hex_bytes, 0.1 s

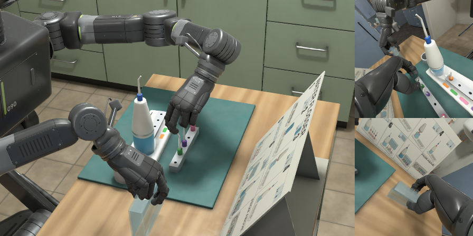R -99 846 861, 0 100 0, 96 0 -28, 28, tips 16 24 124, 24 67 126, 6 67 125, -10 43 56, -22 42 51. L -31 832 1095, -21 98 3, 57 10 82, 21, tips 15 -29 124, 24 -65 126, 6 -65 126, -10 -40 66, -21 -39 59. Base. Camera 954, -2 60 80, 100 4 0

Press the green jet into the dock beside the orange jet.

800800800800800800DCE8008008008008008008008008008008008008008008007F88008047F0804848C85800800800800800800800800800800800800800800800800800800
